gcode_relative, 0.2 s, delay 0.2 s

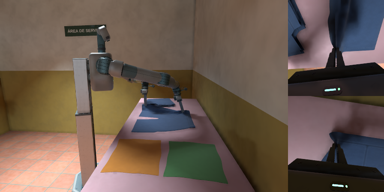R 773 -24 856, 30 -4 -95, -33 -94 -6, 9. L 459 190 887, 2 6 -100, -33 -94 -6, 5. Base. Camera 54 -1541 1371, 21 95 -22, 97 -22 -2

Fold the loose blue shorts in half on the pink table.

T1 G91 G1 X-0.6 Y-2.6 Z4.8 A1.7 B-0.4 C-0.1 S6.5
T2 G91 G1 X-2.6 Y-13.6 Z18.3 A1.6 B-0.5 C0.0 S6.7
